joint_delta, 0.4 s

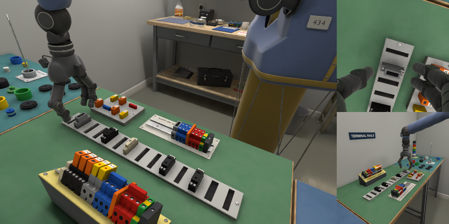R joints -11 110 -11 97 -65 16 -73, 546 -809 72, 0 0 -100, -99 10 0, 72, tips 0 -48 177, 15 46 178, -15 46 178. Torso joints 630. Camera 983 -429 418, -81 -15 -56, -21 98 5

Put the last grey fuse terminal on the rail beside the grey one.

R484492506498508490501500t500500500i500500500m500500500
